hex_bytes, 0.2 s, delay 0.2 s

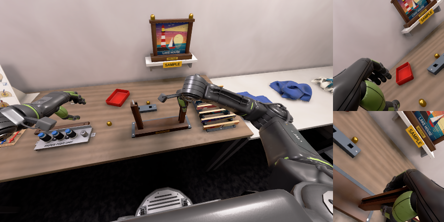R 82 401 391, 16 99 4, -17 -1 98, 22, tips 13 28 124, 21 65 125, 4 66 125, -12 59 122, -28 61 110. L -354 329 308, 3 90 42, -7 43 -90, 49, tips 14 -15 124, 20 -78 126, 4 -79 125, -12 -79 122, -28 -81 109. Base. Camera 552, 0 74 67, 100 0 0

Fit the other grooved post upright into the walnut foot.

8007FA7D97F87FD805ECA8007F18028008008008008008008008008008008008007FF7FF8018008008007E0800800800800800800800800800800800800800800800800800800
